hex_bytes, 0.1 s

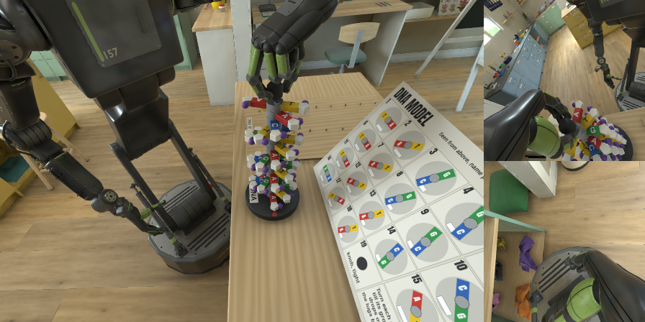R -377 762 459, 70 48 54, -4 77 -64, 96, tips 15 -12 123, 21 106 124, 4 106 125, -13 107 122, -28 104 102. L 44 184 349, 0 100 -1, 94 1 33, 21, tips 16 -30 124, 23 -66 125, 6 -65 125, -10 -43 56, -22 -42 51. Base. Camera 1307, -6 71 70, 100 8 0

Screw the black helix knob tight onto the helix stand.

8008008008008008000008008008008008008008008008008008008008008008007FD7F97FF7FE8067E6C147FF8258017FF7E58018007E7801800800800800800800800800800
